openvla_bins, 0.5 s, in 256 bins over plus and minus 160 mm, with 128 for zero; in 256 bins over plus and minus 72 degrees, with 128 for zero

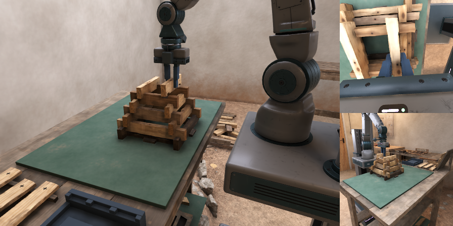R 7 -102 805, 2 92 39, 93 13 -35, 17. Base. Camera 423, -2 -92 -40

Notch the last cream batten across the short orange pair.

128 140 133 128 128 128 0 128 128 128
